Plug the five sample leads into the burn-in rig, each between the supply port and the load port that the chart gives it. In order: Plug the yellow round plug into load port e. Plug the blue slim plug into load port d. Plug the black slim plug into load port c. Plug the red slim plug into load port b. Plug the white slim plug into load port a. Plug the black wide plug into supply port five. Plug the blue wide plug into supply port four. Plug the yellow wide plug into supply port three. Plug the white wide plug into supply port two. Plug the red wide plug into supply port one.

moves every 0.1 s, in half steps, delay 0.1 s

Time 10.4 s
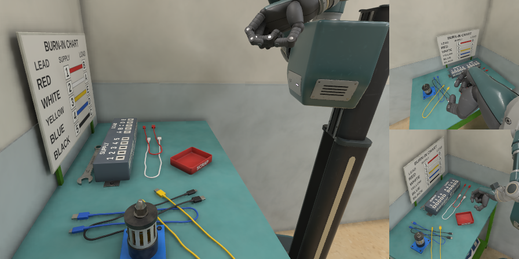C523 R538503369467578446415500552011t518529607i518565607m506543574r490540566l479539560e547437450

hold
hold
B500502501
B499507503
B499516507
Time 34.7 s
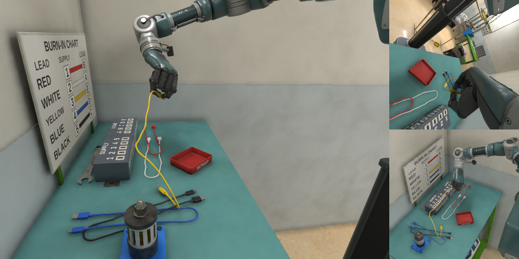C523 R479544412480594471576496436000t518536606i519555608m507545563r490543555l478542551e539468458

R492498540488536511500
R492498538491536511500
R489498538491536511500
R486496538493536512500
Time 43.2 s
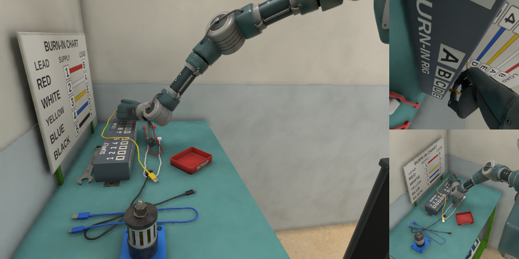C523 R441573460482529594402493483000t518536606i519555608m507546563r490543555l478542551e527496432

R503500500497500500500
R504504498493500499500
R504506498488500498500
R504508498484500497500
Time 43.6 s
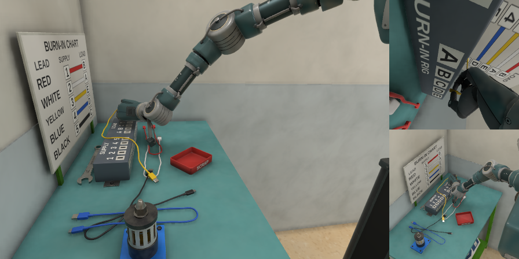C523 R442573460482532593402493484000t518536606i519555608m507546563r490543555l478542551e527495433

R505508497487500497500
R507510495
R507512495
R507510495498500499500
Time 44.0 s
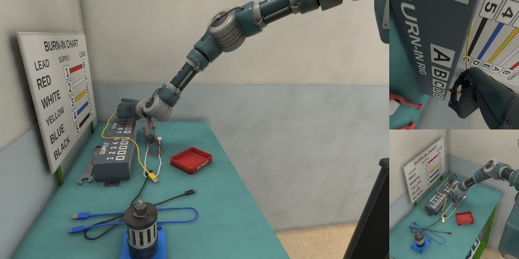C523 R442574460483538591401493484000t517537606i519555608m507546563r490543555l478542551e527494435

hold
hold
R507504495t502507497i501491495
R507502495t500501500i500499500
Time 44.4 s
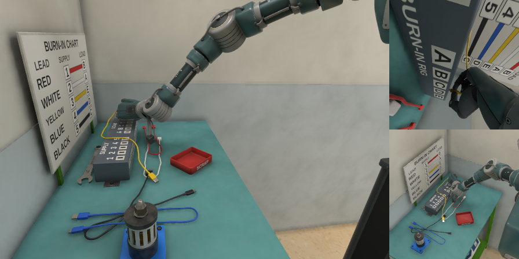C523 R442574460483538591401493485000t516537606i519555608m507546563r490543555l478542551e528494435

R505500497t500499500i500501500
R504498498498498499500t500498500i500502500
R504492501496498499500t500497500i500502499
R503484503491500498500t500497500i500503500
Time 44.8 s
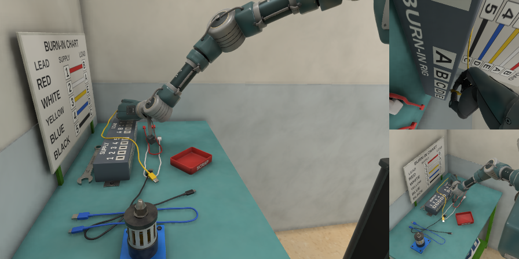C523 R442575460483539590401494484000t516536606i518557609m507546563r490543555l478542551e528494435

R500474503490500499500i500503500
R499468502490500499500i500504500m500499502r500499501l500499501
R501478498493500499500t501500500m500499505r500497503
Rt501500500m500500506r500499505l500499504
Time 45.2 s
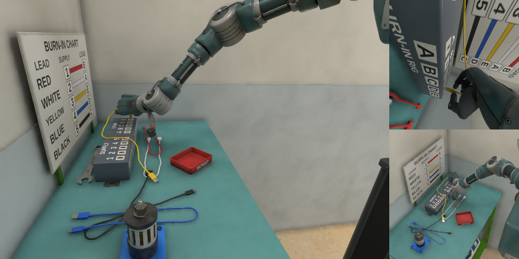C523 R442571461483545588401494484005t516533606i518560608m507545563r490543556l478541551e529489440

Rm500500506r500499504l501499504
Rm500500505r500499507l501499506
R503498500m500499505r500499505
Rr500500504l500499504
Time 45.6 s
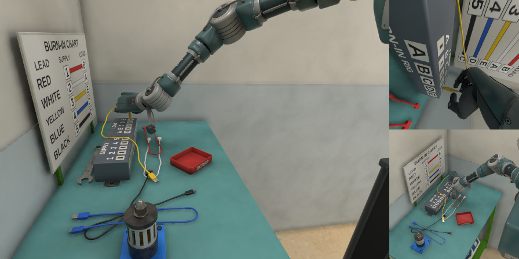C523 R442570460483547587401494484005t517533606i518562608m507544571r490540563l479540557e529488441

Ri500498500r500500502
R501498498t500504501i500495500
R500498500i500495500
Ri500495499
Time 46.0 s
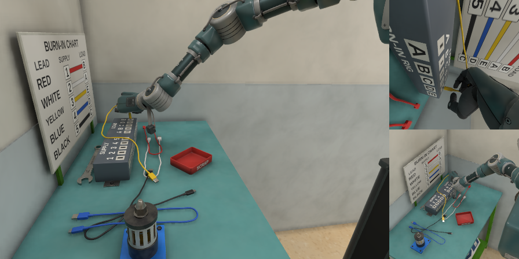C523 R442570461483547587401494484003t517534606i518560608m507544574r490540566l478539560e529488441

Ri501495500
Rt501501500i501495500
R504502498t500502500i500500499
R506504499t500499499i500498499
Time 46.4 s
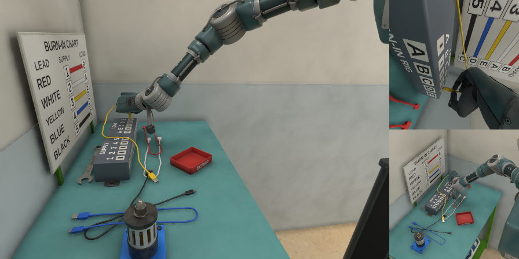C523 R441570461483547587401494484000t517537607i519555609m507544574r490540566l478539560e529488441

R506504499t501504497i501493497m500500499r500500499l501501499
R506504499t502508495i502489495m500500497r500500497l501500497
R504506498t502512493i503487492l501500497
R505510497i503487492m500500497r500500497l501500497
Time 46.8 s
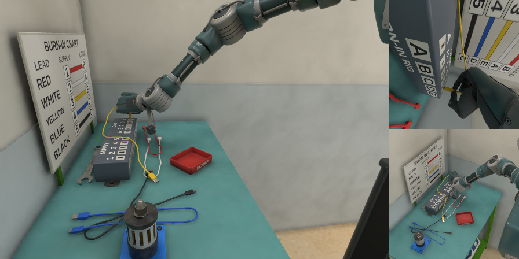C523 R442571461483546587401494484000t517537606i519554608m507544572r490540565l479539558e529489441

R505512497m500500497r500500497l501500497
R505512497m500500497
R505514494m500500497r500500497l500500498
R507516495
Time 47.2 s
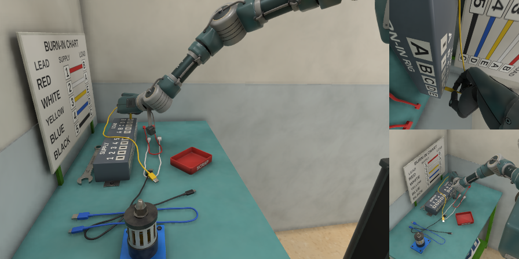C523 R442571461483546587401493485000t517538606i519552607m507544569r491540561l480539555e529489440

R509518495m500500497r499500497l500501498
R507518495
R505516494m500500497r500501498
R508516494m500501498l500501499
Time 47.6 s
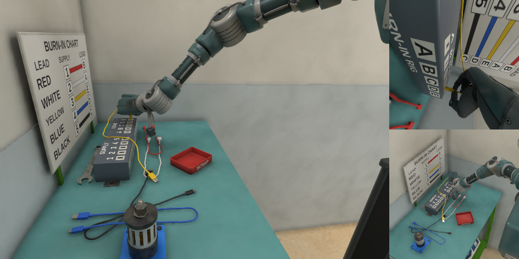C523 R441572461483546587401493485000t516538606i519552607m507544565r490540558l479540553e529490440

hold
R508512494t503511494r499501499
R508506494
R507500495r499501499l500501499
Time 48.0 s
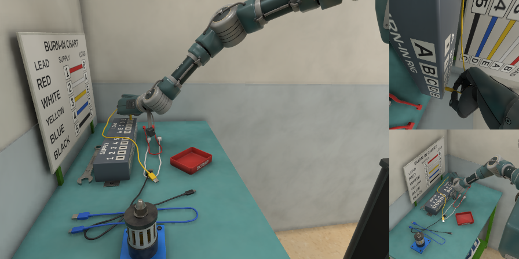C523 R441572461483546587401493485000t516538606i519553607m507545563r490541557l479541552e529490440

R507498495
R505496494
Rt502512493i502488493m500500499r500502499
hold
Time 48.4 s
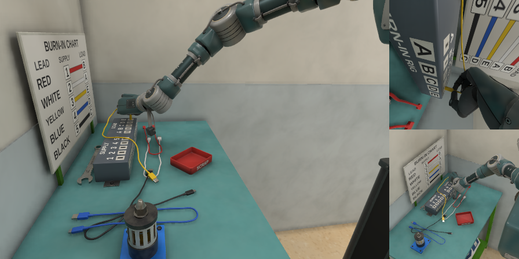C523 R442572461483546587401494485000t517539606i519552607m507545563r490542556l478542551e529490441

hold
Rt501511493i502489493
hold
R505504494
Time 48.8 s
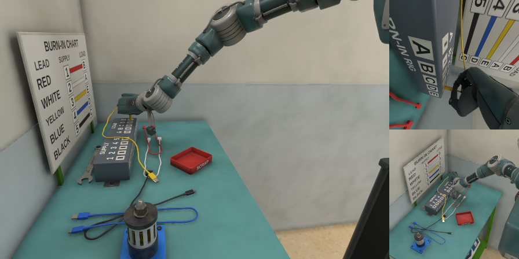C523 R442571461483546587401494485000t518541606i520550607m507545562r490543555l478542551e529489441

R505506494
hold
R505510494
hold
R505512494
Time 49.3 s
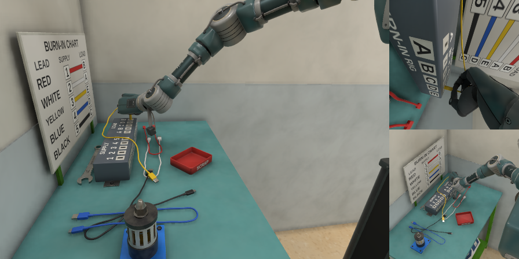C523 R442572462483546587401493485000t518541606i519550607m507545562r490543555l478542551e529490440

R508516494
hold
R506518492
R504520493
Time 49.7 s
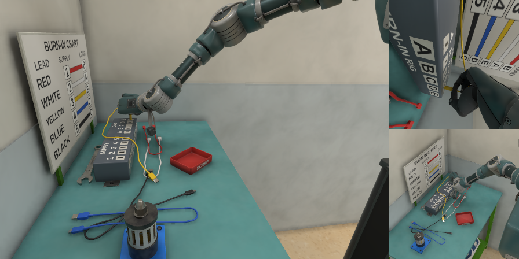C523 R442572462483546587401493485000t518541606i519550607m507545562r490543555l478542551e529490440

R508522494
R511524493e496506492
hold
R508524491
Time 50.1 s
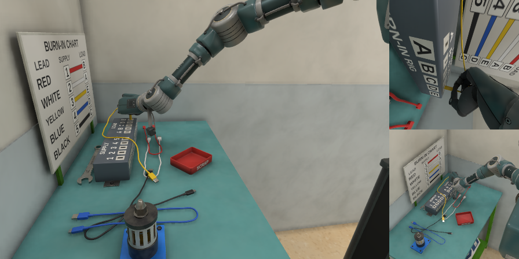C523 R442572462483546587401492485000t518541606i519550607m507545562r490543555l478542551e529490440

R506518492
R505512491
R505508491
R504504493
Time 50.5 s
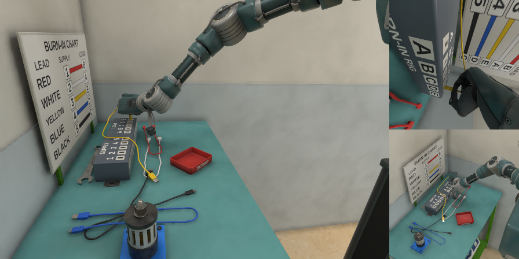C523 R442572462483547587401493485000t518541606i519550607m507545562r490543555l478542551e529490440

R504502493
hold
hold
R505500494t501509494i502491494m500500501r500500501l500500501
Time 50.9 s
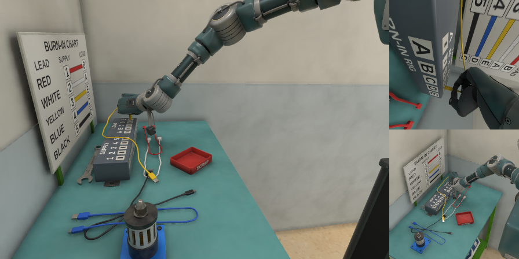C523 R442572462484547587401494485000t518541606i519550607m507545562r490543555l478542551e529489440

R504498493t500501498i500501498m500500502r500498504l500500503
R504496493t499491501i498512501m499499507r500498507l501498506
Rt499487501i498516501m499499510r500498508l501497507
R502492488t499487501i498517501l500499503
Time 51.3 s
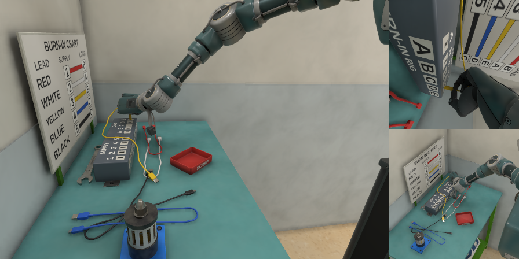C523 R442572462484547587401494485000t518537606i519556607m506544567r490541561l479540555e529489441

R503486484t500493500m500500506r500499503l500500502
R506484477t500498500i499502500r500500502l500500502
R510482469i500498500l500500502
R514476455
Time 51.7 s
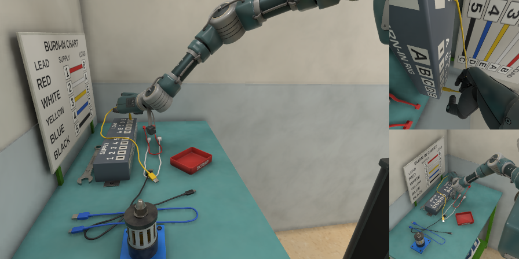C523 R442570458483547587401494484014t517527606i517569607m506543574r490540565l478540558e529488441

R515466448l501500500
R511450462e499470510
R506430487e505458522
R503412500e511450533
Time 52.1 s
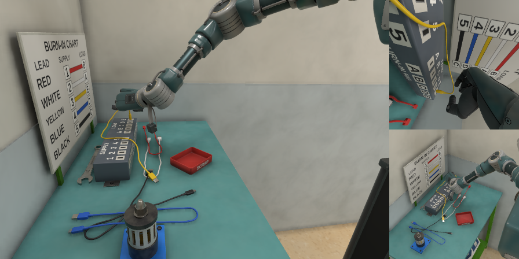C523 R444561449483547587401494484013t517527607i517567607m506543575r490541566l479540559e529481445

R503404500e517450535
R501416498e514458527
R501436498
R503466497
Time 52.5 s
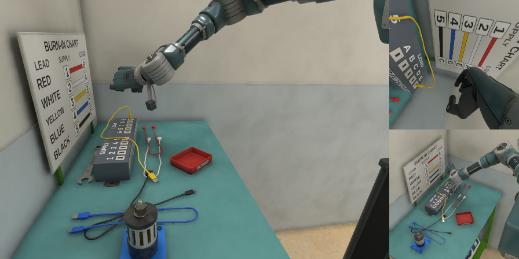C523 R445545450483547587401494485013t517527607i517567607m506543575r490541566l479540559e532473450

hold
hold
hold
hold
hold
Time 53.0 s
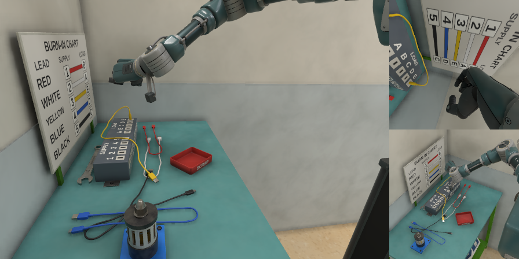C523 R445541450484547587401494485013t517527607i517567607m506543575r490541566l479540559e533471451

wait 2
B500504500
B501516499
B502532499
R503496490 B503547499
B503554500
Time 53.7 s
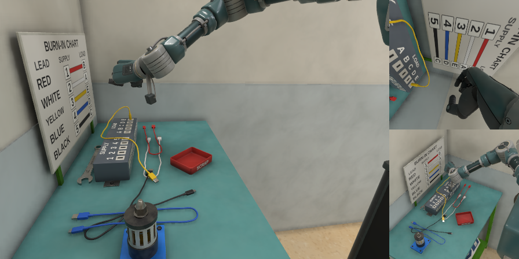C523 R446541446484547587401494485013t517527607i517567607m506543575r490541566l479540559e533471446

B503555499
B503548499
B503535499
B502518500
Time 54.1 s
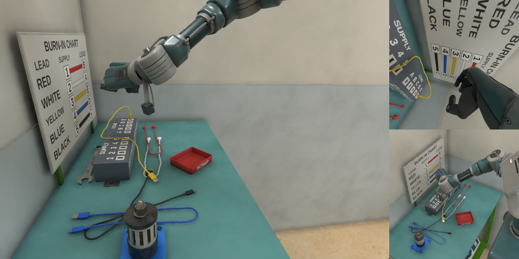C523 R449541421484546587401494485013t517527607i517567607m506543575r490541566l479540559e536471423

hold
hold
hold
hold
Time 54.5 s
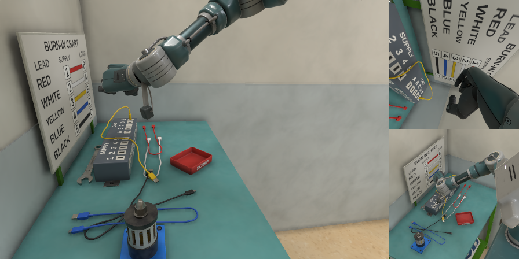C523 R449541418484547587401494485013t517527607i517567607m506543575r490541566l479540559e537471419

hold
hold
hold
hold
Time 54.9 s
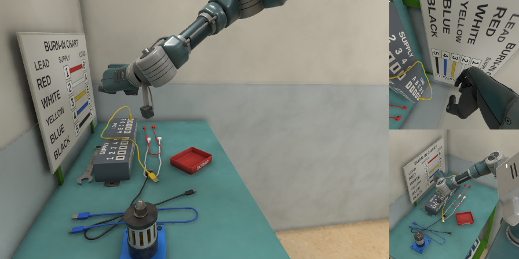C523 R449541418484547587401494485013t517527607i517567607m506543575r490541566l479540559e536471419

R503498500
R503502497
R503514497e498518499
R503530497e500534500
